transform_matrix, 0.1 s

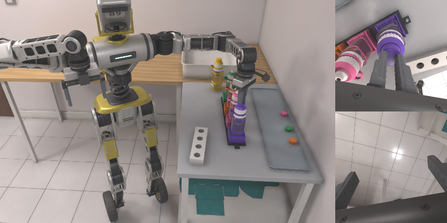R 346 -206 364, 0 0 -100, 0 100 0, 110. L 419 421 225, 1 1 -100, 37 -93 0, 14. Base. Camera 1237 -276 903, -75 32 -58, 40 92 -2
right matrix: -1.000 0.001 0.002 0.346 0.001 1.000 0.002 -0.206 -0.002 0.002 -1.000 0.364; gripper: 0.110
left matrix: 0.930 0.369 0.007 0.419 0.369 -0.930 0.005 0.421 0.008 -0.003 -1.000 0.225; gripper: 0.014
base: 0.000 0.000 0.000

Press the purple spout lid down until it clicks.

right matrix: -1.000 0.000 0.000 0.348 0.000 1.000 0.001 -0.204 0.000 0.001 -1.000 0.365
left matrix: 0.930 0.368 -0.003 0.420 0.368 -0.930 0.003 0.421 -0.002 -0.004 -1.000 0.229
